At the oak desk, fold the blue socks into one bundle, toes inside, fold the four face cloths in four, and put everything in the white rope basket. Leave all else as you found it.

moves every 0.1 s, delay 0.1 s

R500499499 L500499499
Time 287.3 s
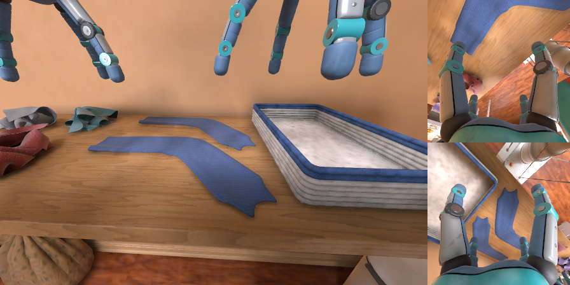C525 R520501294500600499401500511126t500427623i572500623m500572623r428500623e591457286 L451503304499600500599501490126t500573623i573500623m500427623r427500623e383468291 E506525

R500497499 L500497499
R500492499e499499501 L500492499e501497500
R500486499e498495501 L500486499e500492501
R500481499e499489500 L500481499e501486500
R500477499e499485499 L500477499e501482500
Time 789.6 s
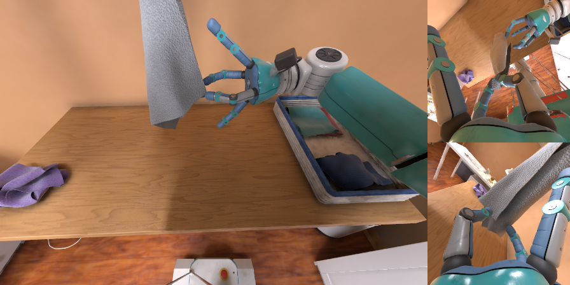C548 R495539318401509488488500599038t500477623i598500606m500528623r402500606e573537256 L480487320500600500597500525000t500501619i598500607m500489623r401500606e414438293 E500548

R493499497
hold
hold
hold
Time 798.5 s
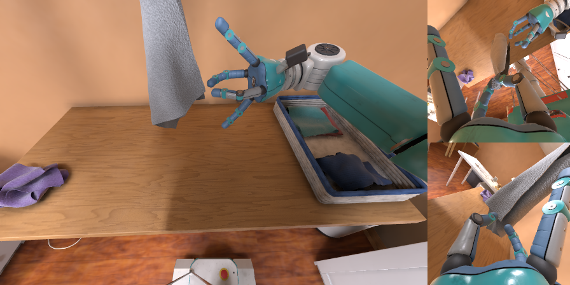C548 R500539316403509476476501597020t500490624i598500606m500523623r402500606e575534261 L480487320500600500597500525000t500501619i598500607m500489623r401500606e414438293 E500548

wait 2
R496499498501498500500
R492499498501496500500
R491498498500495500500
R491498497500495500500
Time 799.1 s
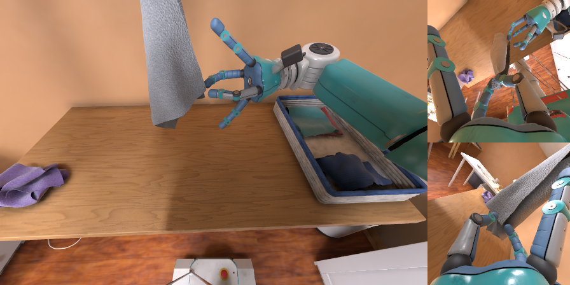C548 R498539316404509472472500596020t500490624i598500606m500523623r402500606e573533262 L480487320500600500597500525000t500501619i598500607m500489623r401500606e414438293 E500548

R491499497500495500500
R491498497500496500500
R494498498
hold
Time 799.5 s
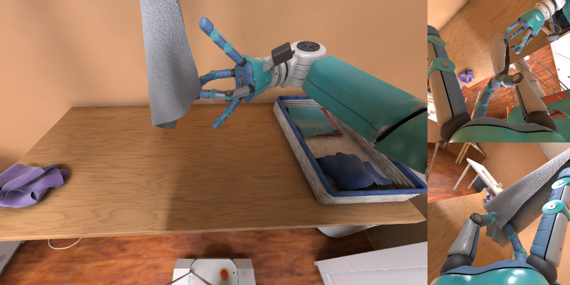C548 R494539315406508466466500594020t500490624i598500606m500523623r402500606e570531266 L480487320500600500597500525000t500501619i598500607m500489623r401500606e414438293 E500548

hold
hold
hold
hold
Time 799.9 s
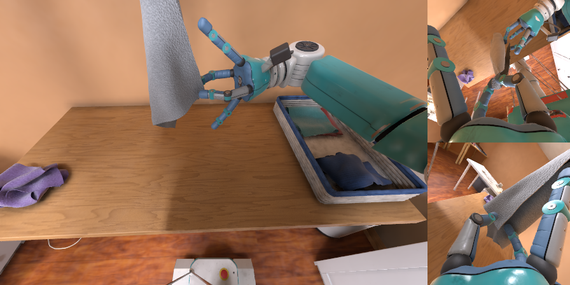C548 R494539315406509466466500594020t500490624i598500606m500523623r402500606e570531266 L480487320500600500597500525000t500501619i598500607m500489623r401500606e414438293 E500548

hold
hold
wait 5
Rm500493500
Rm500491501
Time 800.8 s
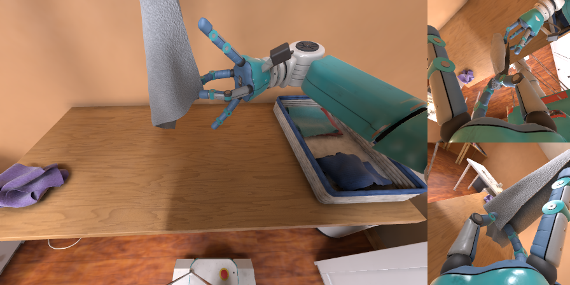C548 R494539315406509466466500594020t500490624i598500606m500523623r402500606e570531266 L480487320500600500597500525000t500501619i598500607m500489623r401500606e414438293 E500548

Rm500491501
Rm500490500
Rm500488498
hold
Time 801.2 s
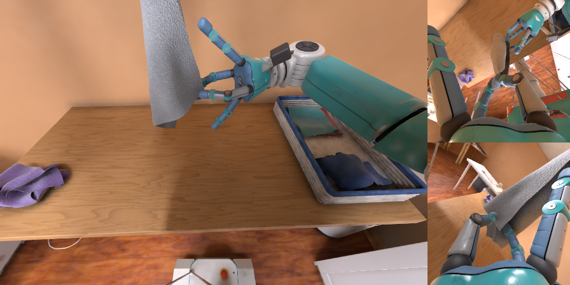C548 R494539315406509466466500594008t500490624i598500606m500511624r402500606e570531266 L480487320500600500597500525000t500501619i598500607m500489623r401500606e414438293 E500548

hold
hold
hold
hold
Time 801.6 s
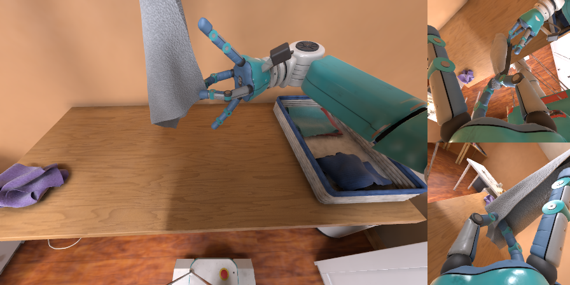C548 R494539315406509466466500594002t500490623i598500606m500505622r402500606e570531266 L480487320500600500597500525000t500501619i598500607m500489623r401500606e414438293 E500548

hold
hold
hold
Rt500512494m500493494
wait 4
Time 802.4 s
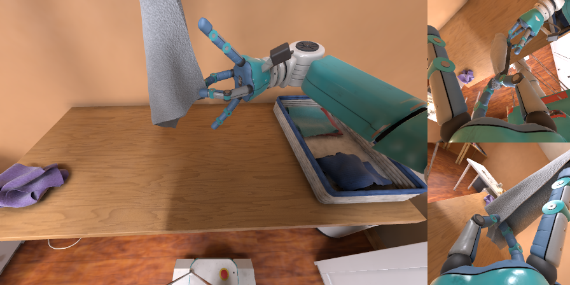C548 R494539315406509466466500594000t500494622i598500606m500506621r402500606e570531266 L480487320500600500597500525000t500501619i598500607m500489623r401500606e414438293 E500548

hold
hold
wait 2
R501498499500500499500 L500499499500497500500
R502498499500501499500 L499499498500495499500
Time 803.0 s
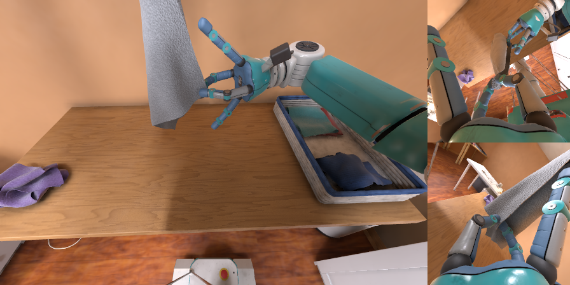C548 R494539315406509466466500594000t500495622i598500606m500506621r402500606e570531266 L480487320500600500597500525000t500501619i598500607m500489623r401500606e414438293 E500548

R503498498501502498500 L499499498500493498500
R503497498501503498500 L498500498499490497500
R504496497501503498500 L498501497499488497500
R506495497501503497500 L498501497499487497500
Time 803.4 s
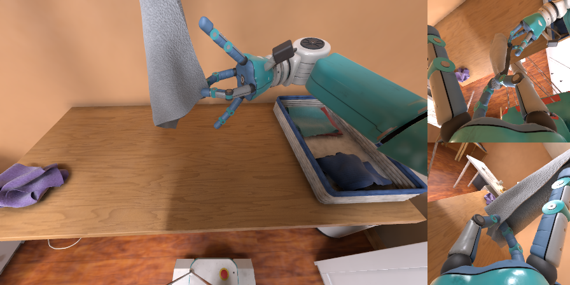C548 R495539315406511469469500595000t500495622i598500606m500506621r402500606e572532264 L480487319502600499593498536000t500501619i598500607m500489623r401500606e412438292 E500548

R507495496501504497500 L497502497499487496500
R507495496501504497500 L497502496499487496500
R507495496501503497500 L497502496499486497500
R507495496501503497500 L498503496499486497500
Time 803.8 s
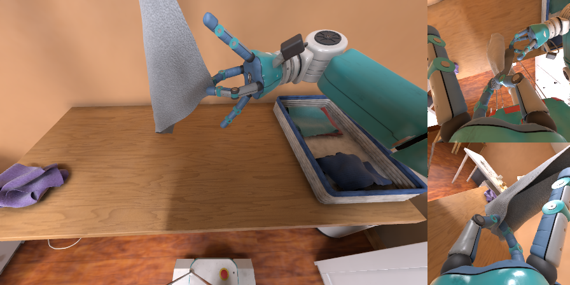C548 R498537314405516474474500597000t500495622i598500606m500506621r402500606e576534261 L479488318508600499584494554000t500501619i598500607m500489623r401500606e408439292 E500548

R508495496501504497500 L498504496499487496500e489499496
R508494496501504496500 L497503496499487496500
R509494495501503494500 L497503495498487496500
R510494495501503492500 L496504495497487495500
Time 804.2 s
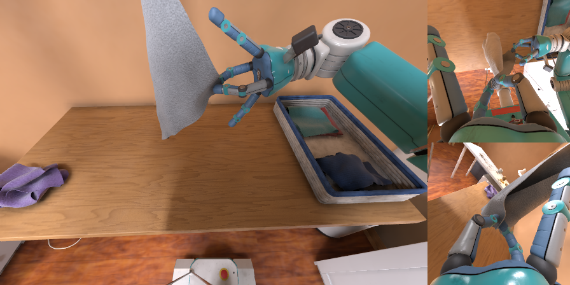C548 R501536313405522480479500598000t500495622i598500606m500506621r402500606e580535258 L478490317514599500571491570000t500501619i598500607m500489623r401500606e404439290 E500548

R510493495501503491500 L496505496497488494500
R511493494501503490500 L496506495497488494500
R512493494502504490500 L496506494496487494500
R513492493502504490500 L496507494496488494500
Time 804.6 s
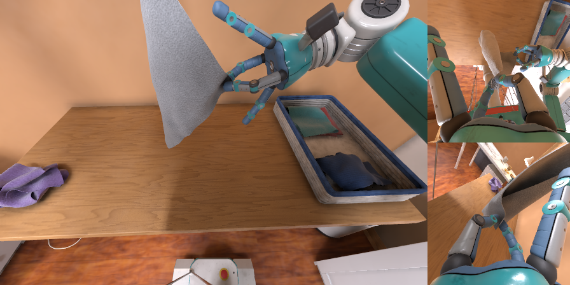C548 R505534311408535484484501599000t500495622i598500606m500506621r402500606e586535257 L477493316522598499555489583000t500501619i598500607m500489623r401500606e398441289 E500548

R513491493501503490500 L497507494497488494500
R512491493501503491500 L497508494497488494500
R511492494501503491500 L497508493497488494500
R511492493501503490500 L497508493497488495500
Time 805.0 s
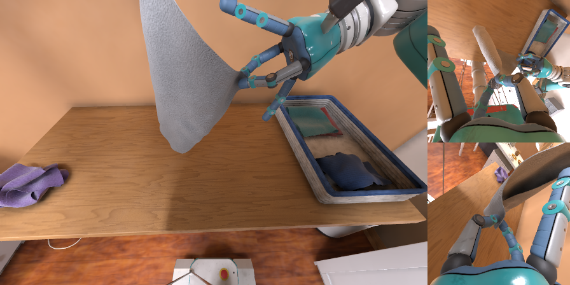C548 R511531308413548490489501599000t500494622i598500606m500506621r402500606e593533257 L475497313531595499538489592000t500501619i598500607m500489623r401500606e392444287 E500548

R511490493501502489500 L498508493497490495500
R510490493501502488500 L499509493497492495500
R509490494501502487500 L498509493497493495500
R508490494501502486500 L498509493497495495500
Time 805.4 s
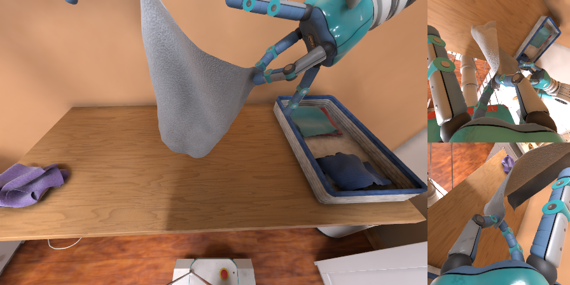C548 R516528306422562494493501600000t500494622i598500606m500506621r402500606e598529260 L475501311539592500522491597000t500501619i598500607m500489623r401500606e387447284 E500548

R508489493501501486500 L499510492497495495500
R508488493500501486500 L500510492497495494500
R508488493500501486500 L499510492497495494500
R508488493501501486500 L499511491497495495500
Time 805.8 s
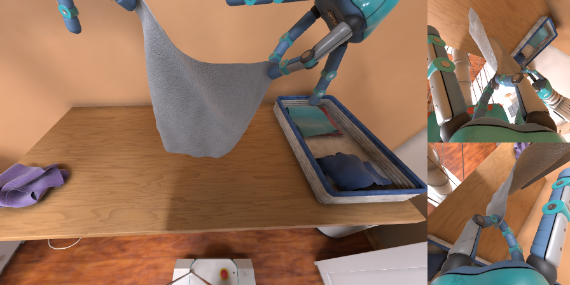C548 R521523303439579497496501600000t500494622i598500606m500506621r402500606e601520269 L475507307547588499512494599000t500501619i598500607m500489623r401500606e382452282 E500548

R507488493501502486500e505476519 L499512491498495495500
R506488493500502486500e508469521 L499512491498495495500
R506488494500501488500e508468520 L499511492498495496500
R505489494500500490500e506471517 L500509493497496496500
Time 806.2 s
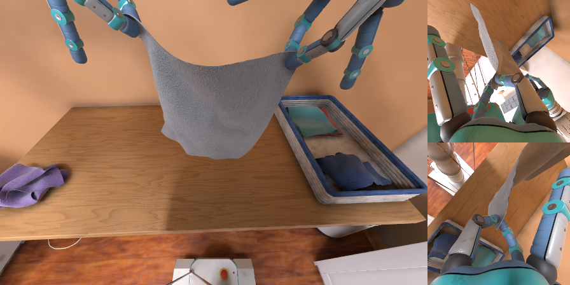C548 R524520301455589499499501600000t500494622i598500606m500506621r402500606e602511275 L474512304553585500505497600000t500501619i598500607m500489623r401500606e379455280 E500548

R504491495500501492500e504476513 L500507493498497497500
R503494496500501494500e501481509 L500505495499498498500
R501496497500500497500 L500502497
hold
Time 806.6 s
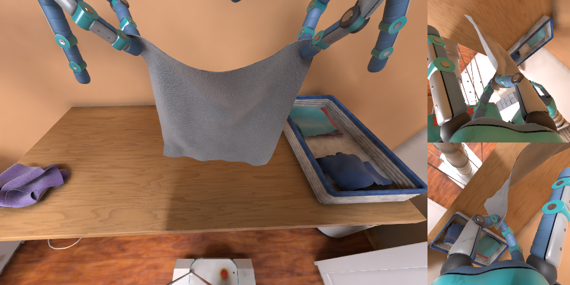C548 R526516299467594499500501600000t500494622i598500606m500506621r402500606e604500281 L474515302557582500500500600000t500501619i598500607m500489623r401500606e377457279 E500548

hold
hold
hold
hold
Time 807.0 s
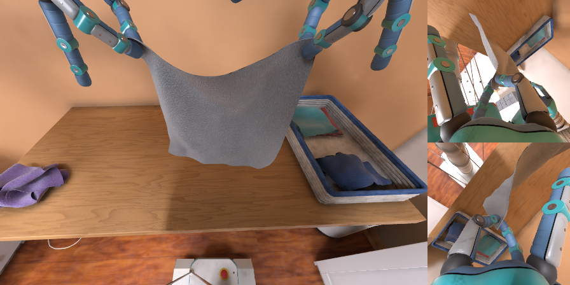C548 R526516299467595499500501600000t500494622i598500606m500506621r402500606e604500281 L474516302557582500500500600000t500501619i598500607m500489623r401500606e377457279 E500548

hold
hold
hold
hold
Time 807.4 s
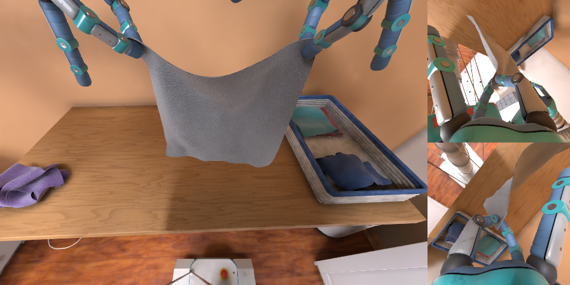C548 R526516299467595499500501600000t500494622i598500606m500506621r402500606e604500281 L474516302557582500500500600000t500501619i598500607m500489623r401500606e377457279 E500548

hold
hold
hold
hold
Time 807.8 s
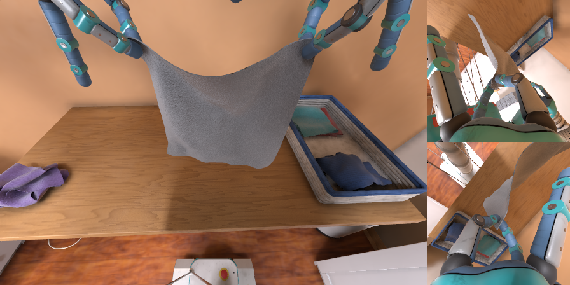C548 R526516299467595499500501600000t500494622i598500606m500506621r402500606e604500281 L474516302557582500500500600000t500501619i598500607m500489623r401500606e377457279 E500548

hold
hold
hold
hold
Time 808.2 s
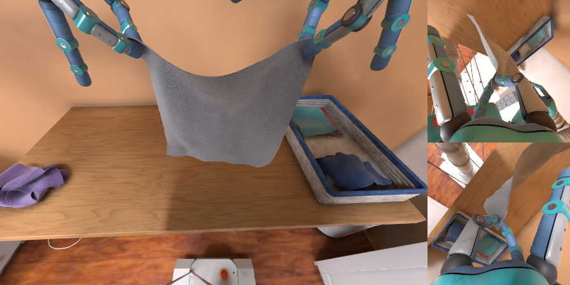C548 R526516299467595499500501600000t500494622i598500606m500506621r402500606e604500281 L474516302557582500500500600000t500501619i598500607m500489623r401500606e377457279 E500548

hold
R501501496501500498500e502497500 L499501495500500501500
R502504492500500497500e505494500 L498503492500500503500
R502507489500500497500e507491500 L497506489500500505500
R503510487500500496500e508489501 L498509488500500506500
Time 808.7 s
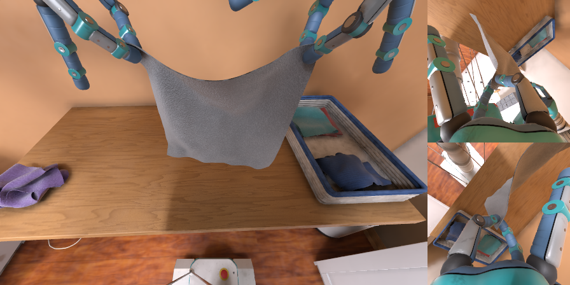C548 R527518298470595500500500600000t500494622i598500606m500506621r402500606e605499281 L474517300555583500500500600000t500501619i598500607m500489623r401500606e377457279 E500548

R503513488500500495500e507490501 L499513489500500506500
R501517490500500496500e503498499 L499517490500500506500
R500520493 L499520492
R500521495 L499521495
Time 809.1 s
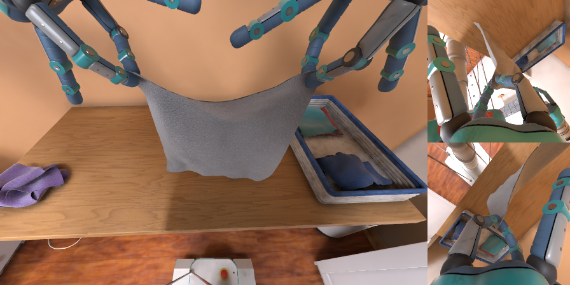C548 R528524293476597500500500600000t500494622i598500606m500506621r402500606e608495281 L473523296548588500500500600000t500501619i598500607m500489623r401500606e379457281 E500548

R500518499 L500518499501500500500e503509503
R500514505501500500500 L500514505502500500500
R500510514503500500500 L500510514502500500500
R500508521503500500500 L500508521503500500500
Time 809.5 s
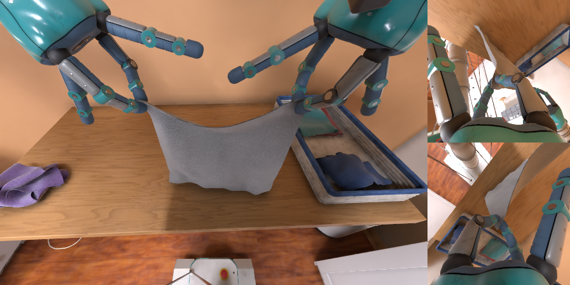C548 R528533294476597501500499600000t500494622i598500606m500506621r402500606e609500279 L473532297547588501500499600000t500501619i598500607m500489623r401500606e381462282 E500548

R500506522503500500500 L501506523504500500500
R500505521504500500500 L501505522504500500500
R500505521505500500500 L500504520504500500500
R500505520504500500500 L500505520504499500500
